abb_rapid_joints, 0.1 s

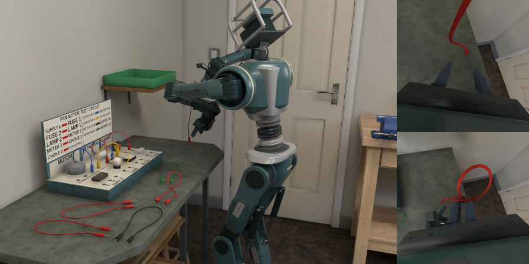R joints 113 43 -106 128 67 -83 73, 454 -156 292, 58 -10 -81, 17 -96 24, 11. L joints 82 -1 -115 97 35 -69 110, 439 -114 87, 61 -22 -76, -21 -97 11, 50. Torso joints 462. Base. Camera -756 1700 701, 53 -81 -27, -83 -55 1
T_ROB_R: MoveAbsJ [113.4,43.0,-105.8,128.4,67.4,-82.9,73.4], vmax, fine, tool0;
T_ROB_R: g_MoveTo 10.8;
T_ROB_L: MoveAbsJ [82.1,-1.5,-114.6,97.5,34.6,-68.7,110.3], vmax, fine, tool0;
T_ROB_L: g_MoveTo 50.3;
Set_torso [462.2];
Set_base [0.0,0.0,0.0];

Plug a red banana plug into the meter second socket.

T_ROB_R: g_MoveTo 0.0;
T_ROB_L: MoveAbsJ [75.3,-5.9,-113.9,88.0,29.0,-71.5,120.7], vmax, fine, tool0;
